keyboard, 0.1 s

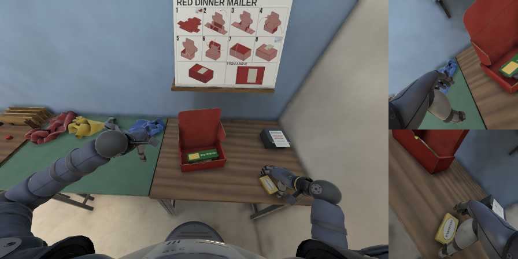R 363 633 215, 0 100 0, -33 0 95, 96, tips 15 -11 123, 21 105 124, 4 104 125, -13 105 121, -28 103 103. L -207 477 303, 0 100 0, 5 0 -100, 73, tips 15 -3 125, 21 -91 126, 4 -90 125, -12 -91 122, -28 -91 109. Base. Head 1 49. Camera 1544, 0 75 66, 100 0 0

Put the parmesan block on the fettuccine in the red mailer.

R> f7 L> x1
